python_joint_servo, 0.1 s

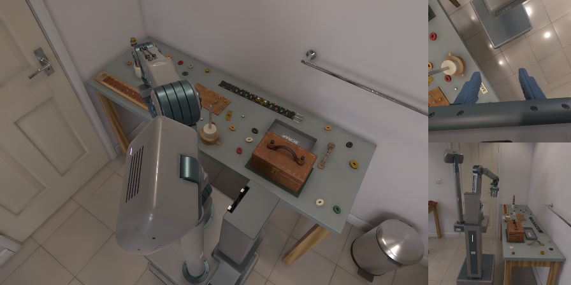R joints -6 1 -37 114 -2 80 -8, 332 -173 330, -23 9 -97, 38 92 0, 60. Torso joints 527. Base. Camera -203 275 1118, 31 -47 -82, -81 -59 3
arm.servo_j([-0.098, 0.015, -0.644, 1.984, -0.032, 1.393, -0.143])
arm.gripper.move(0.060)
torso.move(0.527)
base.move(0.000, 0.000, 0.000)

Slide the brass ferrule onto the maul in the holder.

arm.servo_j([-0.001, 0.078, -0.717, 1.966, -0.051, 1.398, -0.312])
